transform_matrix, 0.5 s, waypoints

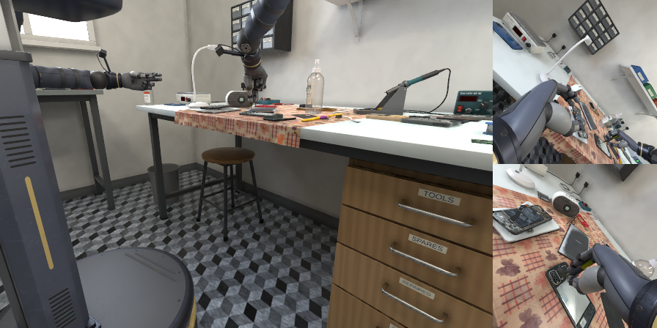R 548 -193 819, 14 6 -99, 94 31 15, 3, tips 15 37 124, 24 56 126, 6 54 125, -10 43 56, -22 42 51. L 471 229 904, 29 -96 0, -96 -29 0, 35, tips 15 -22 124, 24 -72 125, 6 -72 125, -10 -40 66, -22 -39 59. Base. Camera -283 -670 856, 82 49 -29, 52 -86 0
right matrix: -0.314 0.939 0.142 0.548 0.949 0.308 0.062 -0.193 0.015 0.154 -0.988 0.819; gripper: 0.003; thumb: 0.015 0.037 0.124; index: 0.024 0.056 0.126; middle: 0.006 0.054 0.125; ring: -0.010 0.043 0.056; little: -0.022 0.042 0.051
left matrix: -0.002 -0.956 0.292 0.471 -0.001 -0.292 -0.956 0.229 1.000 -0.002 0.000 0.904; gripper: 0.035; thumb: 0.015 -0.022 0.124; index: 0.024 -0.072 0.125; middle: 0.006 -0.072 0.125; ring: -0.010 -0.040 0.066; little: -0.022 -0.039 0.059
base: 0.000 0.000 0.000

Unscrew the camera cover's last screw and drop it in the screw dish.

right matrix: -0.314 0.939 0.142 0.548 0.949 0.308 0.062 -0.193 0.015 0.154 -0.988 0.822; gripper: 0.000; thumb: 0.018 0.045 0.121; index: 0.022 0.046 0.122; middle: 0.006 0.054 0.124; ring: -0.011 0.043 0.056; little: -0.021 0.042 0.051
left thumb: 0.016 -0.022 0.124; index: 0.024 -0.071 0.125; little: -0.021 -0.039 0.059
